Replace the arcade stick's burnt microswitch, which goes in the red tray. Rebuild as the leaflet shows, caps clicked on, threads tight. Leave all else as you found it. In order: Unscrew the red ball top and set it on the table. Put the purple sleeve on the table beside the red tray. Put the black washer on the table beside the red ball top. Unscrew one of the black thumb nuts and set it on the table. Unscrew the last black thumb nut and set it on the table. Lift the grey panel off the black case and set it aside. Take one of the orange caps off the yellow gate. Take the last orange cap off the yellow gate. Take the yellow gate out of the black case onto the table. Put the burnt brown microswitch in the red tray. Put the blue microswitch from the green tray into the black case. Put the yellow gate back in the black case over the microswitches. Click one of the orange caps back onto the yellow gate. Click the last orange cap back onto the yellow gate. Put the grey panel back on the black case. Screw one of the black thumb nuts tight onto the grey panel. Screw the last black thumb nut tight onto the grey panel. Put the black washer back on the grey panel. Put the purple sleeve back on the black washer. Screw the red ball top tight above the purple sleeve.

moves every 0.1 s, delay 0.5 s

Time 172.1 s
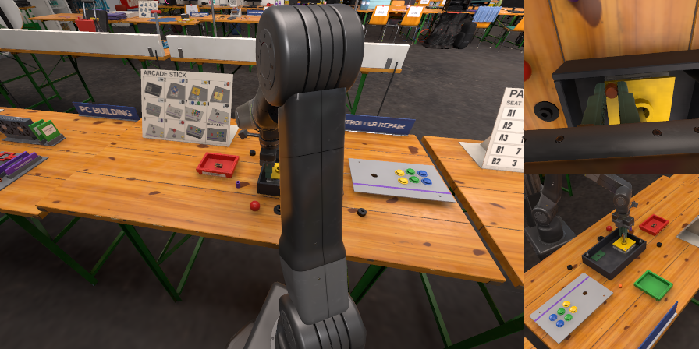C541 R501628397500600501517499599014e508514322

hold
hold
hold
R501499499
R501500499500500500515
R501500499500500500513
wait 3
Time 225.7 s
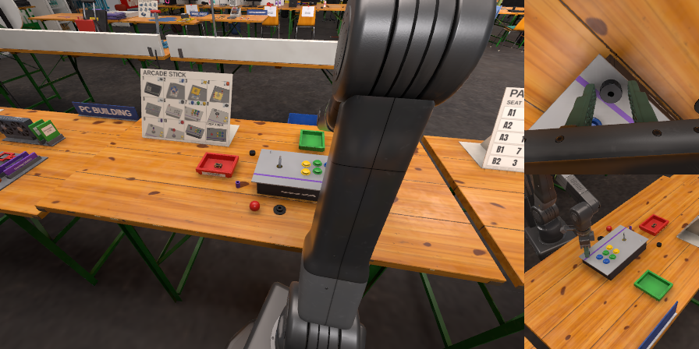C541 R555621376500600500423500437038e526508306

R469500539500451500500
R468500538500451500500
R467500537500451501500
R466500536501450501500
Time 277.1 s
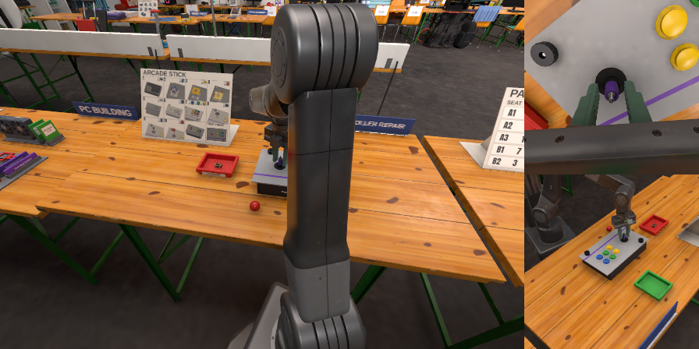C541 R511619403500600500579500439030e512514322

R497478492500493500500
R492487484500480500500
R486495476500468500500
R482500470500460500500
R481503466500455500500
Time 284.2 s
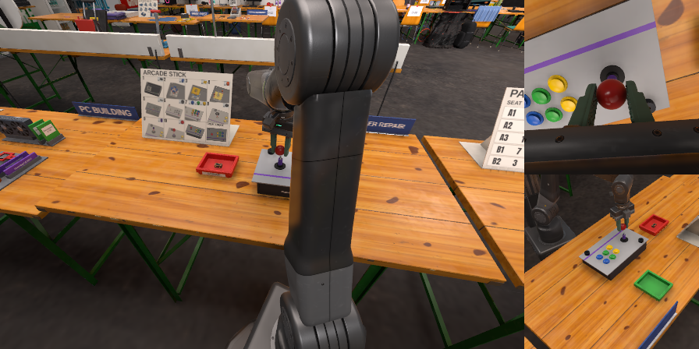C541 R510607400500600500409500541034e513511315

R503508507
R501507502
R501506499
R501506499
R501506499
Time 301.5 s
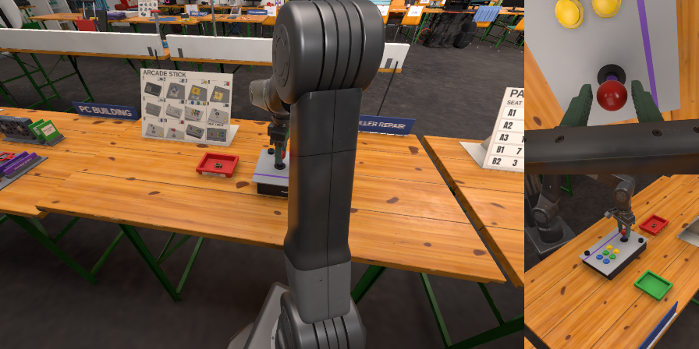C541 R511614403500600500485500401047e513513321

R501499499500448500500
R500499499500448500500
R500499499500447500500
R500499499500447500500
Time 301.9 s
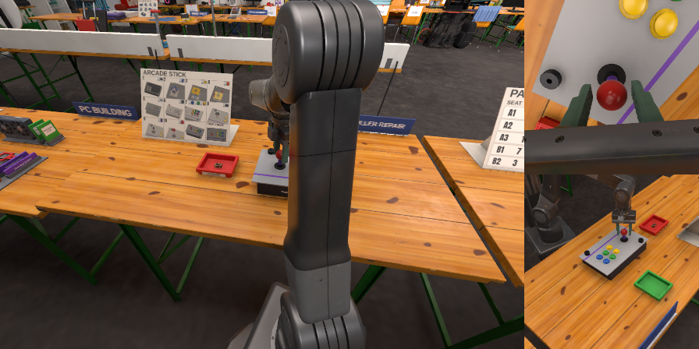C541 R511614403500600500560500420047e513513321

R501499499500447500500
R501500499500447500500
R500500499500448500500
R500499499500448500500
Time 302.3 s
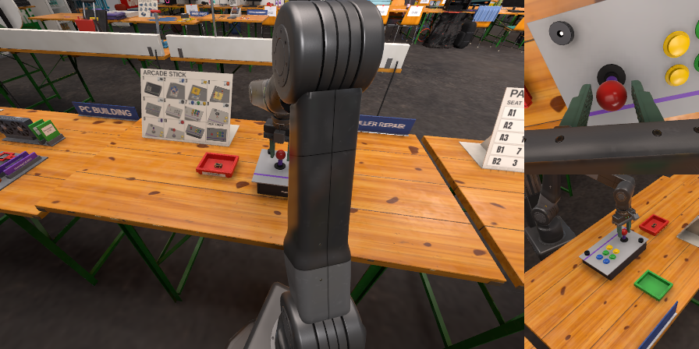C541 R511614403500600500599500488047e513513321

R500499499500447500500
R501499499500447500500
R501499499500448500500
R501499499500448500500
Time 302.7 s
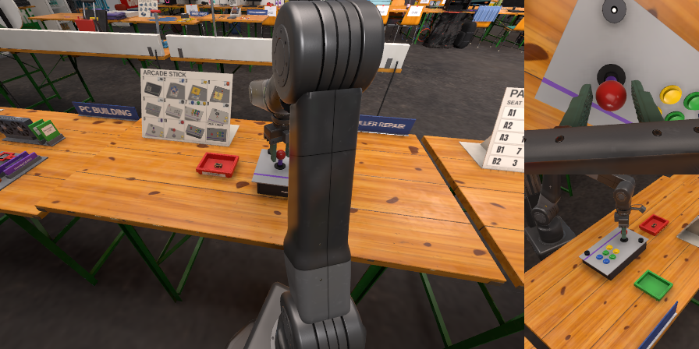C541 R511615403500600500578500563047e513514321

R500500499500447500500
R500500499500447500500
R500499499500447500500
R501499499500448501500
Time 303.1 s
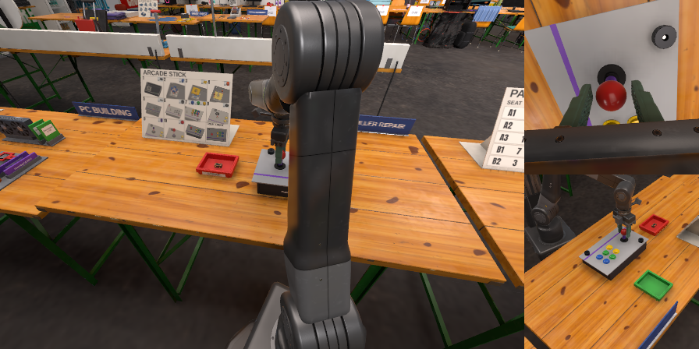C541 R511614403500600500509500600047e513514321

R501499499500451501478
R501499499501468500500
R500499499501486500500
hold
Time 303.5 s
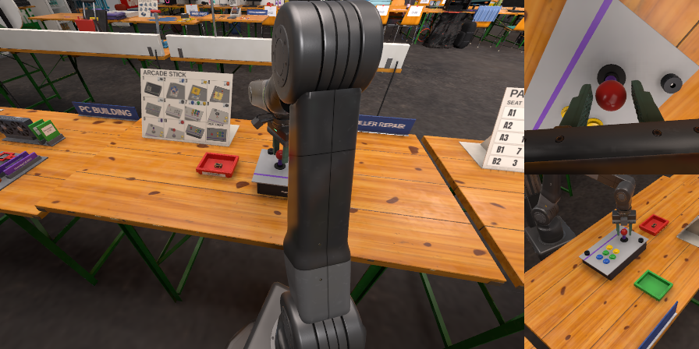C541 R511614403500600500435501576047e513514321

hold
hold
R500500499500500500492
hold
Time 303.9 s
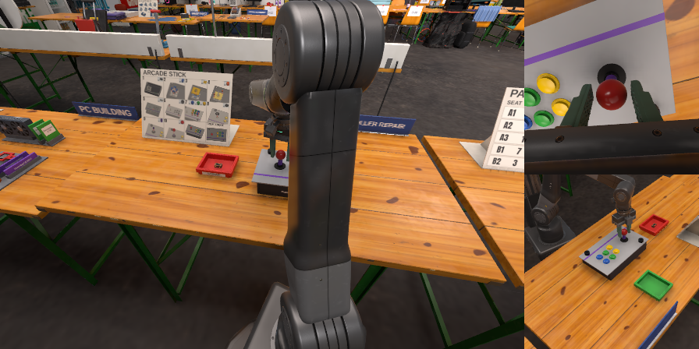C541 R511614403500600500406500535033e513513321

hold
R500500499500523500500
R500500499500545500500
R500500499500552500500
R500500499500553500500
R500500499500553500500
R500500499500553500500
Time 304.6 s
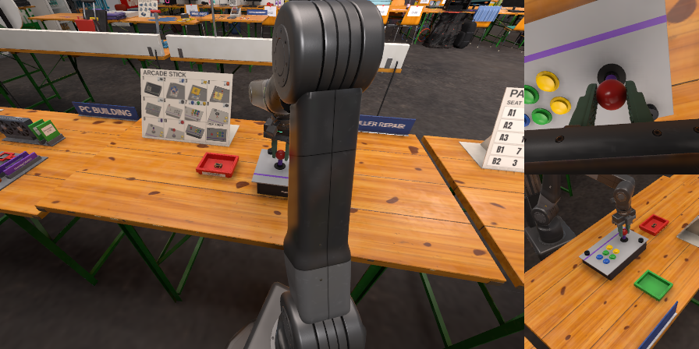C541 R511614403500600500412500547033e513513321

R500500499500553500500
R500500499500553500500
R500500500500554500500
R500500500500554500500
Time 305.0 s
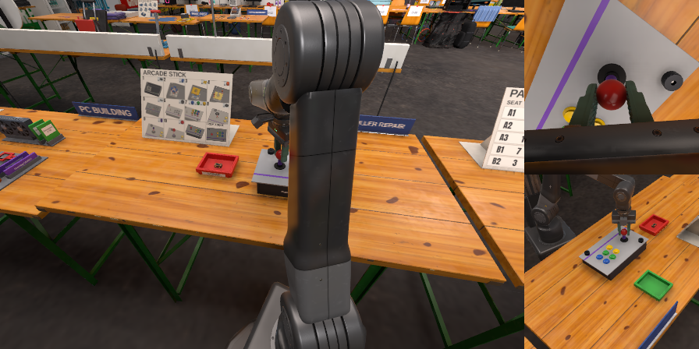C541 R511614403500600500473500596033e513513321

R500500500501553500500
R500500500501553500500
R500500500500553500500
R500499500500553500500
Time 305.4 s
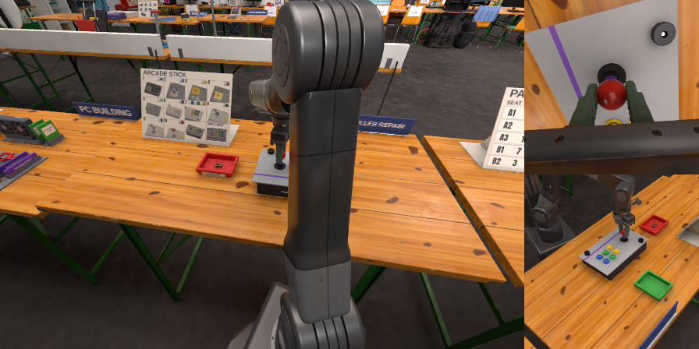C541 R511614403500600500551500586033e513513321

R500499500501553500500
R500500500501553500500
R501499500501553500500
R501499500500553500500
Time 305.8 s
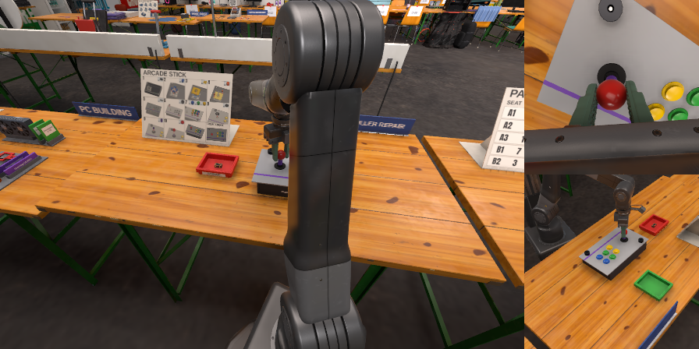C541 R511614403500600500597500523033e513513321

R501499500500553500500
R501499500501552500500
R501499500500542500500
R501499500500532500500
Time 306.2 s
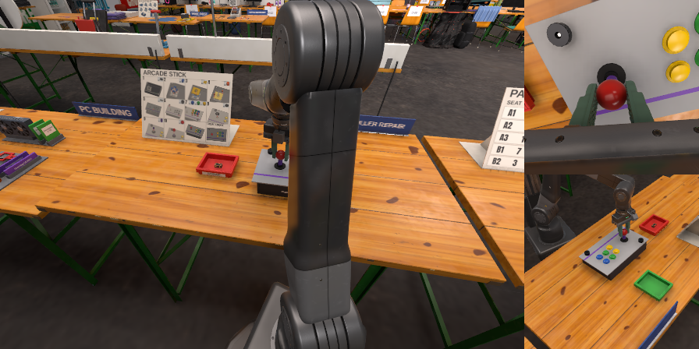C541 R511614403500600500584500445033e513513321

R501499500501527500500
R501499500500526500500
R501499499500527500500
R501499499500527500500
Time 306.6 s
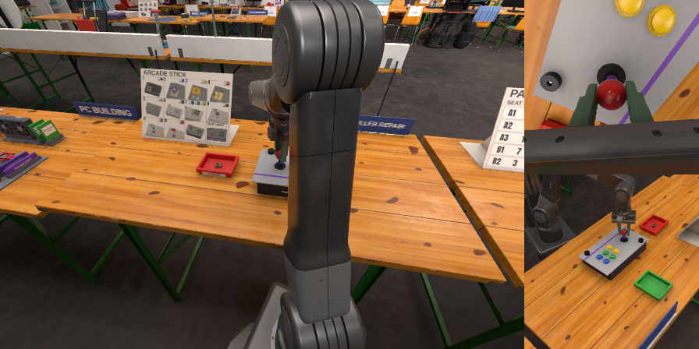C541 R511614403500600500525500403033e513513321

R501499499500527500500
R501499499500526500500
R501499499501517500500
R501499499501508500500
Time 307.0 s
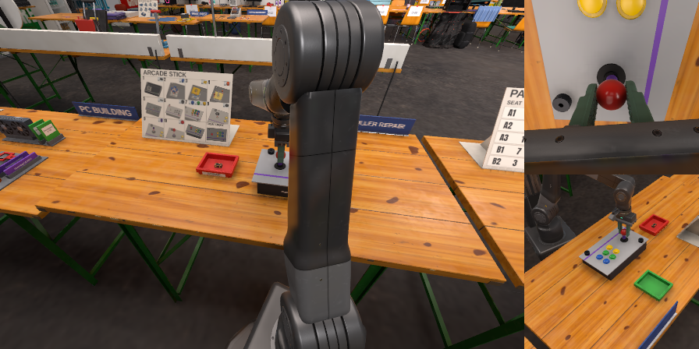C541 R511615403500600500485500401033e513513321

hold
hold
R500500500500502500516
hold
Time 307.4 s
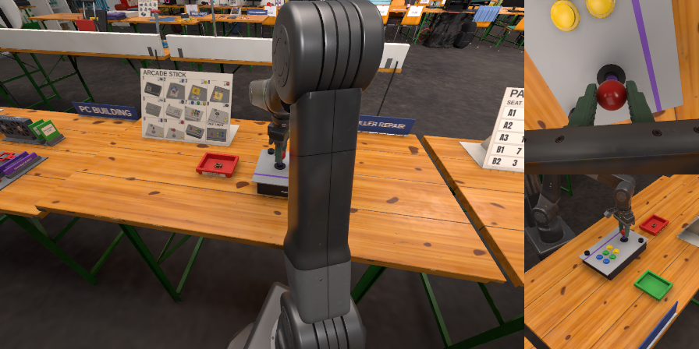C541 R511614403500600500456500410034e513513321

hold
R501499499500501500500
R501497499
R500489499
R500479499
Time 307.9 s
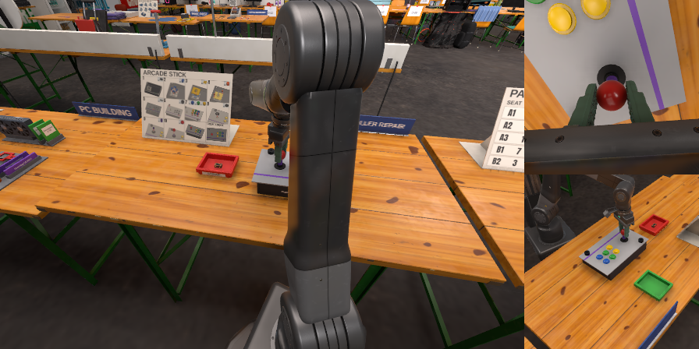C541 R511614403500600500454500411040e513513321

R501473498
R503471497500498500540
R509468492500488500540
R517466485500476500540
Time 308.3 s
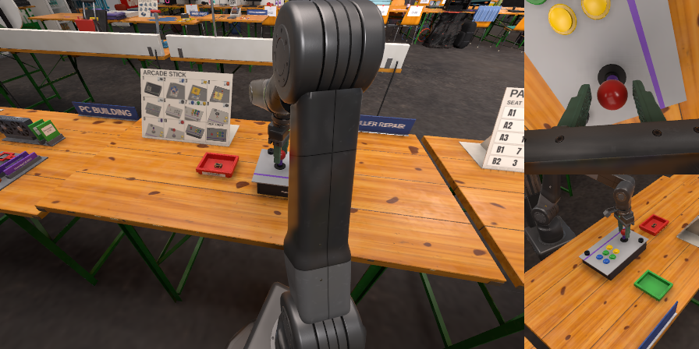C541 R511613403500600500453500412050e513513320

R522465480500468500540
R525464478500465500540
R525464478500465500540
R524466479500466499522
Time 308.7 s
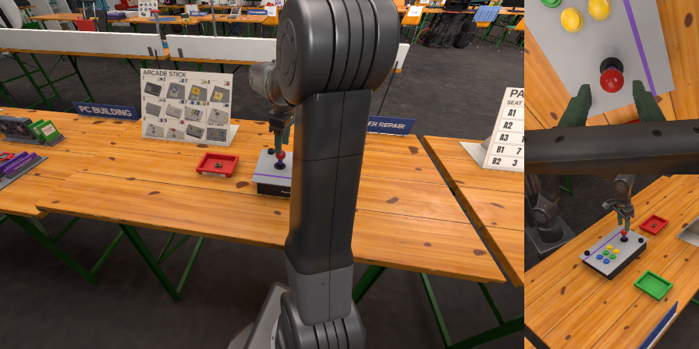C541 R513600402500600500460500408050e515511314

R519476483500470499500
R514487487499477500500
R509501492499487500500
R505510496
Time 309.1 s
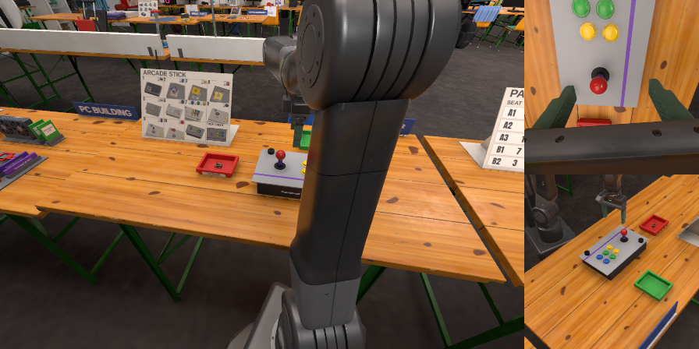C541 R523584393499600501510501400107e519508302

R502509498
hold
hold
hold
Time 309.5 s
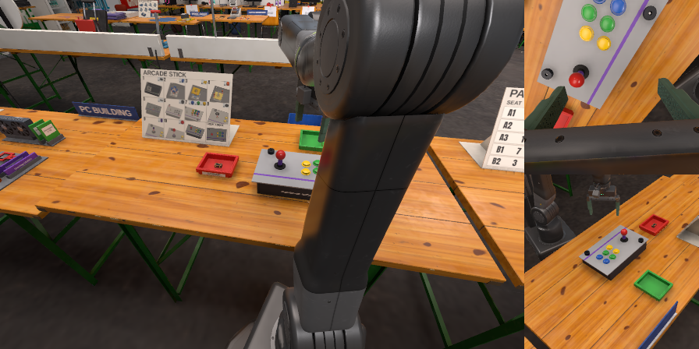C541 R529578388500600500543500410110e520506296

hold
hold
hold
hold
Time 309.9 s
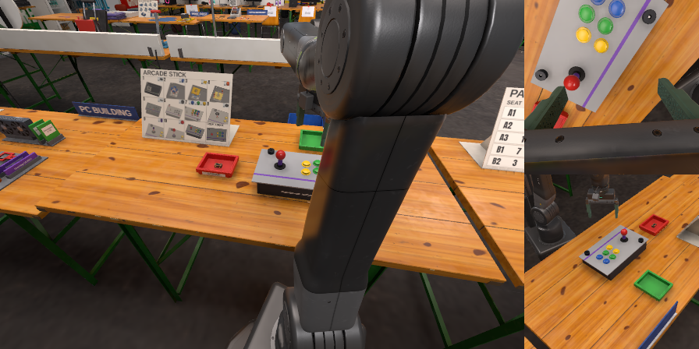C541 R530581387500600500544500410110e520506296

hold
hold
hold
hold
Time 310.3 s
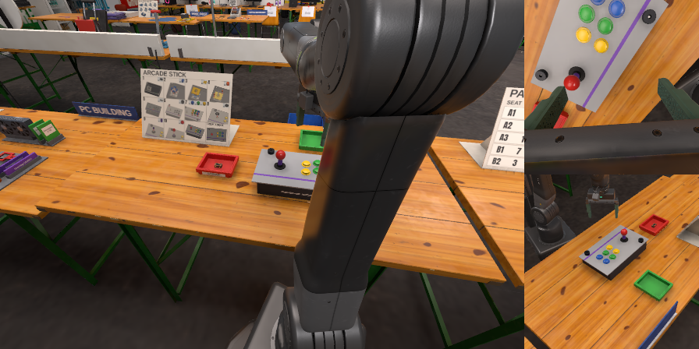C541 R530581387500600500543500410110e520506296

hold
hold
hold
hold
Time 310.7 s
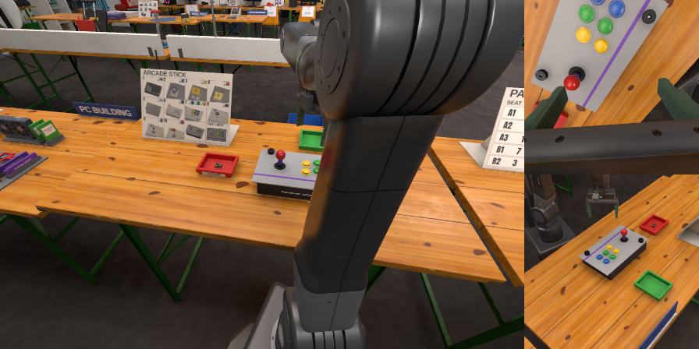C541 R530581387500600500543500410110e520506296

done
